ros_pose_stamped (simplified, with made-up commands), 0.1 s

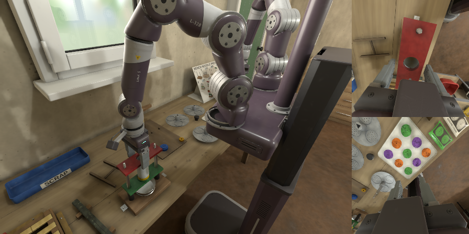R 247 -326 273, 0 0 -100, -60 -80 0, 42. L 256 417 202, 1 -1 -100, -100 1 -2, 72. Base. Camera -144 662 666, 56 -63 -53, -74 -67 1
right_pose: {position: {x: 0.2475, y: -0.3263, z: 0.2730}, orientation: {x: -0.948, y: 0.318, z: 0.002, w: 0.000}}
right_gripper: {position: 0.0425}
left_pose: {position: {x: 0.2557, y: 0.4172, z: 0.2015}, orientation: {x: -0.705, y: 0.710, z: -0.008, w: 0.003}}
left_gripper: {position: 0.0717}
base: {forward: 0.0000, left: 0.0000, turn_left: 0.000}

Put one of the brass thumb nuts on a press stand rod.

right_pose: {position: {x: 0.2475, y: -0.3265, z: 0.2729}, orientation: {x: -0.948, y: 0.318, z: 0.002, w: 0.001}}
left_pose: {position: {x: 0.2555, y: 0.4170, z: 0.2068}, orientation: {x: -0.705, y: 0.710, z: -0.006, w: 0.004}}
base: {forward: 0.0000, left: 0.0002, turn_left: 0.000}
